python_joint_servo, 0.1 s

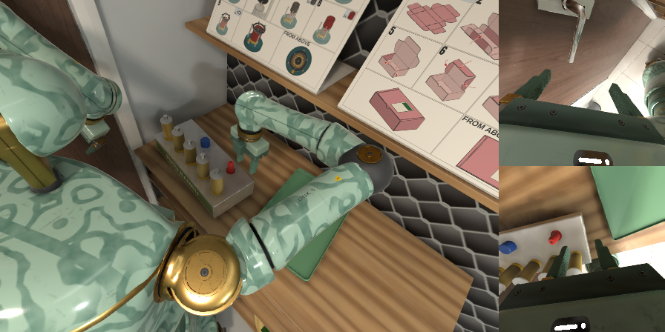R joints 117 43 -106 113 130 -97 128, 455 -182 187, 0 0 -100, -52 -86 -1, 48. L joints 159 21 -131 138 156 -108 103, 310 251 283, 2 67 -74, -25 -72 -65, 110. Torso joints 289. Base. Camera -32 -308 772, 63 15 -76, 32 -94 8
right.servo_j([2.034, 0.753, -1.851, 1.968, 2.263, -1.700, 2.235])
right.gripper.move(0.048)
left.servo_j([2.780, 0.358, -2.293, 2.410, 2.722, -1.891, 1.801])
left.gripper.move(0.110)
torso.move(0.289)
base.move(0.000, 0.000, 0.000)

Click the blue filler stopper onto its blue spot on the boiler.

right.servo_j([2.075, 0.906, -1.873, 2.083, 2.281, -1.741, 2.214])
